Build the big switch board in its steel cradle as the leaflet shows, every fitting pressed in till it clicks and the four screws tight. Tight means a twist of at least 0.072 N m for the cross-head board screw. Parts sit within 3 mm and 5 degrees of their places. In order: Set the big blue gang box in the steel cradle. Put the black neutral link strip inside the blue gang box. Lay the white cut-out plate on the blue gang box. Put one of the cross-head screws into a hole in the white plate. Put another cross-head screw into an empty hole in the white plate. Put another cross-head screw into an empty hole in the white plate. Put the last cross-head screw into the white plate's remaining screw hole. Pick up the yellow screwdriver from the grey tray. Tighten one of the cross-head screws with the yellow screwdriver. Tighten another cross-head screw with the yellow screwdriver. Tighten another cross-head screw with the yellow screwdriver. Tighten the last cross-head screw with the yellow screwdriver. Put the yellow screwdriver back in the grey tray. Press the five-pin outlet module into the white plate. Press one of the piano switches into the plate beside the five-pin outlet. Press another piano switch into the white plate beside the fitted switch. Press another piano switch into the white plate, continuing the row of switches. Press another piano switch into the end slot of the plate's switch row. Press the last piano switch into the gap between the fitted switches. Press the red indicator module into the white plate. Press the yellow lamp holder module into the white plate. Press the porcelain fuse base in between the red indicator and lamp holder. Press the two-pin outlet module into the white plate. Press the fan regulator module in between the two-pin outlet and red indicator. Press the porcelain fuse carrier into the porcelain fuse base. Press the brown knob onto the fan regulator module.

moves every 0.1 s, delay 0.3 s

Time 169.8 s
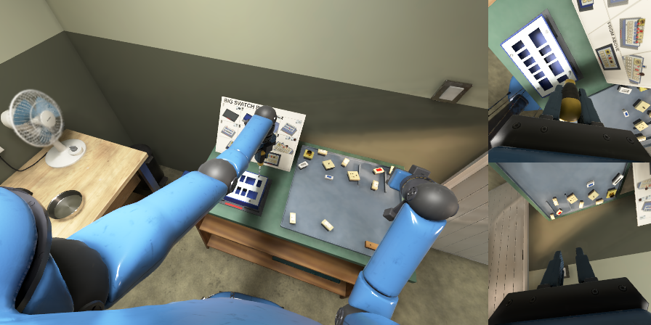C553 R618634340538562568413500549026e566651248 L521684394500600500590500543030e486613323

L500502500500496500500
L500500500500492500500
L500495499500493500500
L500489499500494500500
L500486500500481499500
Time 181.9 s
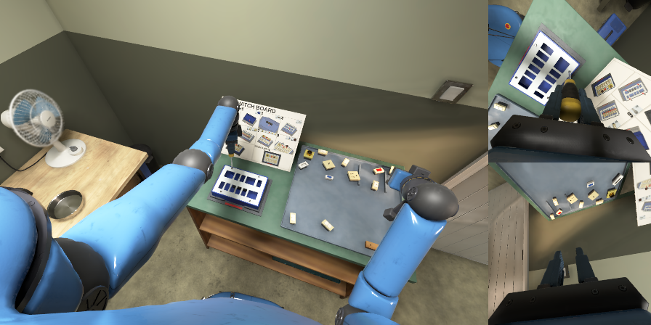C554 R618634339538562568413500549026e566651248 L488684406499600500495500600030e470611330

L500500498500553499500
L500500498499552499500
L499500498499553499500
L499500498499549499500
L500500499499530499500
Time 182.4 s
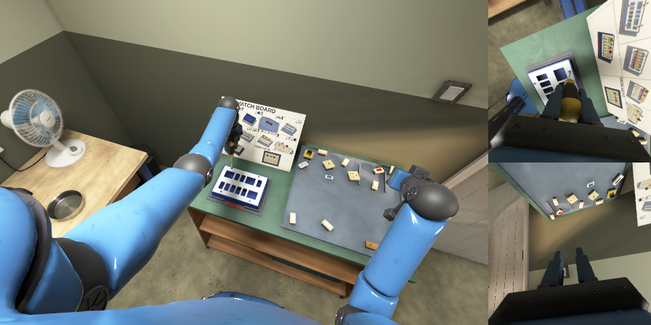C554 R618634339538562568413500549026e566651248 L488684405499600501582500557030e470614328

L500500499499510500500
hold
hold
L500496499499496499500
L500494499499488499500
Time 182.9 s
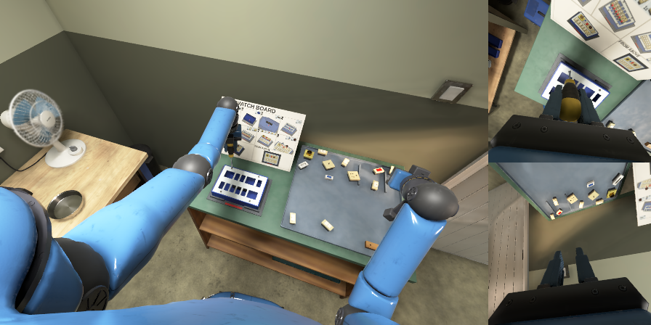C554 R618634339538562568413500549026e566651248 L488684405499600501600501503030e470614328

L501494499499470500500
L501497500500452500500
L501499501501445500500
L501499502500444500500
L501499502500444500500
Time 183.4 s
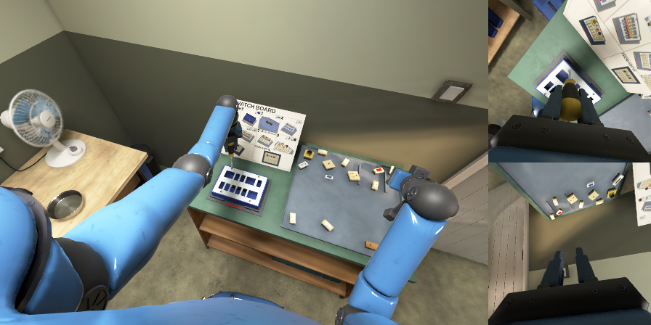C554 R618634339538562568413500549026e566651248 L488682405500600500593500536030e469614328

L500499502500444500500
L500500501500444500500
L500499501500443500500
L499499501500443500500
L499499501500444500500
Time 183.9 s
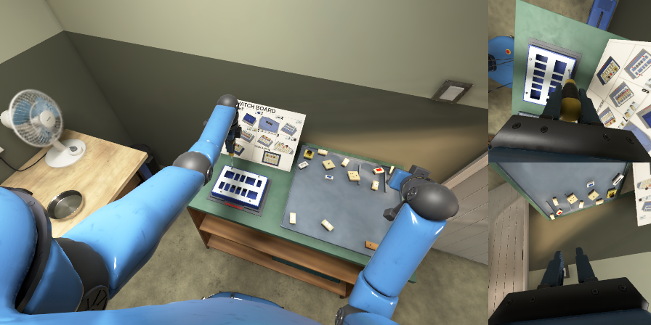C554 R618634339538562568413500549026e566651248 L488682406500600500513500599030e470613329

L499499500500444500500
L498499500500443500500
L498500500500443500500
L498499500500444500500
L498499500500444500500
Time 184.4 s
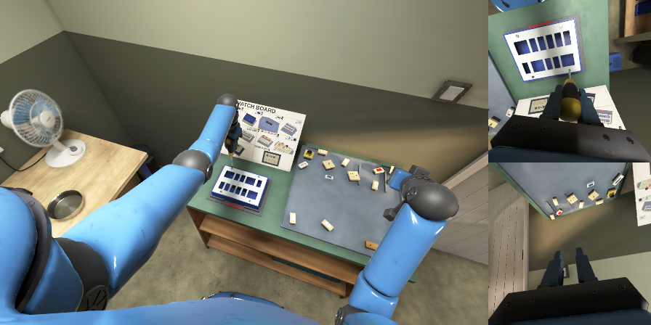C554 R618634339538562568413500549026e566651248 L488682407500600500418500557030e470612329

L498499499500443500500
L499499498500443500500
L499500498500444500500
L499500498500444500500
L499499498500443500500
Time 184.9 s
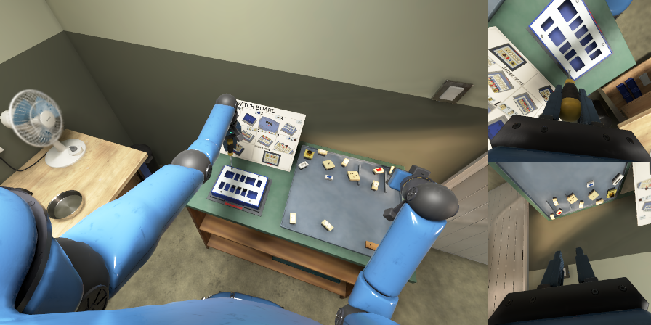C554 R618634339538562568413500549026e566651248 L487682407500600500411500454030e469612330

L500499498500443500500
L500500499500448500500
L501502499501468500500
L500505500501489500500
L500505500500498500500
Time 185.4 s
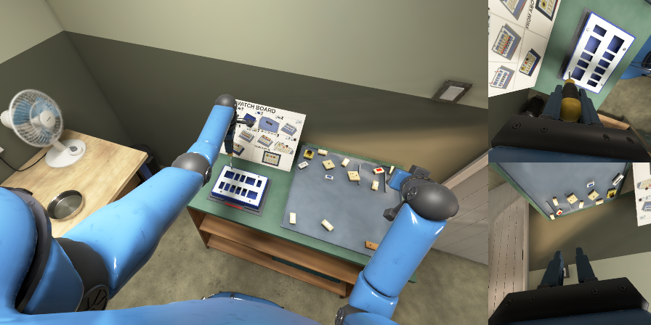C554 R618634339538562568413500549026e566651248 L487682406500600499499499400030e469614329

L499504500500503500500
L499504500500523501500
L499503501500543501500
L499503501500551501500
L499503502500553500500
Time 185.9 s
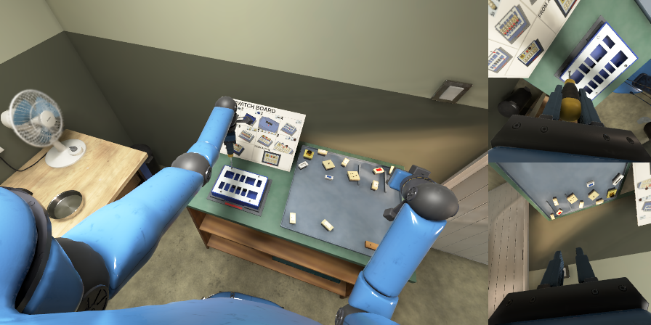C553 R618634340538562568413500549026e566651248 L487684406501600500511500401030e469614329

L499503502500554500500
L500503502501554501500
L501503501501554501500
L501503502501553500500
L501503502501553500500
